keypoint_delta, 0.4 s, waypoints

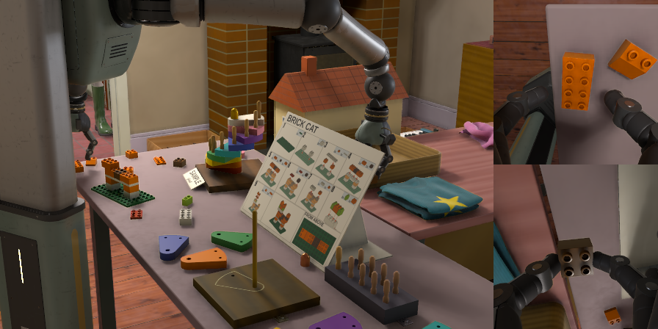R 319 630 1772, -6 100 -3, -92 -7 -38, 25, tips 0 -22 144, 23 80 144, 0 21 146, -23 77 145. L -550 712 2184, -6 100 -4, 92 7 40, 54, tips 0 37 145, 23 -99 132, 0 -35 146, -23 -102 129. Base. Camera 757, 0 32 95, 100 1 0

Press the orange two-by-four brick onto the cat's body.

R503401506485499496512501505t500524489i500498501m500463481r500501500 L500500500504500502496500499t500500500i500496496m500499500r500500500 B500500500
